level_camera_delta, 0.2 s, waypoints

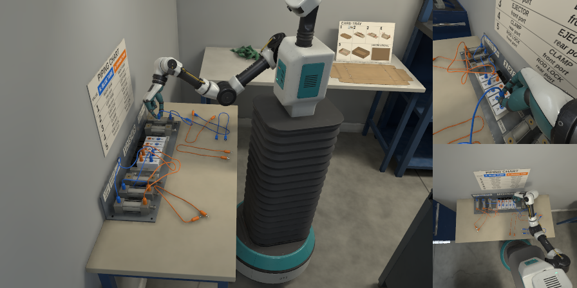R -247 813 1251, 28 91 -32, -80 4 -60, 2, tips 15 35 124, 16 58 125, 7 45 63, -10 43 56, -22 42 51. Base. Camera 1864, 1 61 79, 100 -2 0

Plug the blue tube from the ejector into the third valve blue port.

R489530464486507489498t501516495i503486495m500500500r500499501l501499501 B500500500
